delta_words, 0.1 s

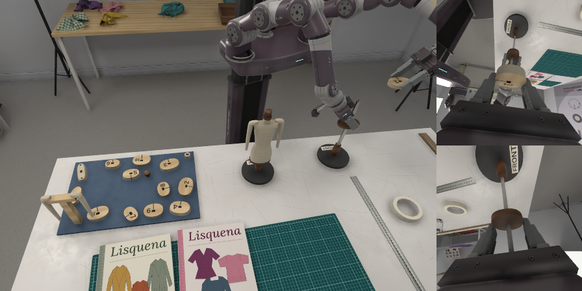R 534 751 837, 67 74 8, -12 0 99, 57. L 668 586 871, -67 74 -10, 15 0 -99, 55. Base. Camera 975, 1 73 68, 100 -1 0

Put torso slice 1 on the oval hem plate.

R left 1 down 45 near 1 tipaway 0 close 10 L right 0 tipaway 0 close 10 B500500500
